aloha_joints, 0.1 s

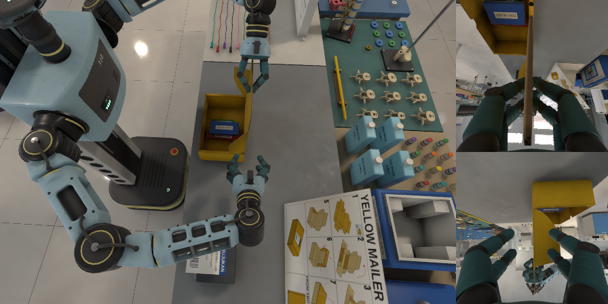R joints 86 54 -90 71 -31 74 7, 553 -190 167, -1 87 -50, -100 1 3, 52, tips 19 -34 131, 19 34 131, -19 34 131, -19 -34 131. L joints 106 30 -96 72 -41 69 37, 554 16 259, -3 -71 -70, 100 0 -4, 0, tips 19 5 131, 19 -9 131, -19 -9 130, -19 5 130. Torso joints 581. Base. Camera 514 -439 825, -3 39 -92, 100 6 -1
[1.853, 0.530, -1.677, 1.249, -0.718, 1.196, 0.642, 0.00, 0.019, 0.005, 0.131, 0.019, -0.009, 0.131, -0.019, -0.009, 0.130, -0.019, 0.005, 0.130, 1.508, 0.946, -1.571, 1.243, -0.546, 1.289, 0.129, 0.47, 0.019, -0.034, 0.131, 0.019, 0.034, 0.131, -0.019, 0.034, 0.131, -0.019, -0.034, 0.131, 0.581, 0.000, 0.000, 0.000]

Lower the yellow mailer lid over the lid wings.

[1.853, 0.530, -1.677, 1.249, -0.718, 1.196, 0.643, 0.00, 0.019, -0.019, 0.115, 0.019, 0.026, 0.106, -0.019, 0.024, 0.108, -0.019, -0.026, 0.107, 1.506, 0.925, -1.573, 1.253, -0.548, 1.265, 0.150, 0.47, 0.019, -0.035, 0.131, 0.019, 0.034, 0.131, -0.019, 0.034, 0.131, -0.019, -0.034, 0.131, 0.581, 0.000, 0.000, 0.000]
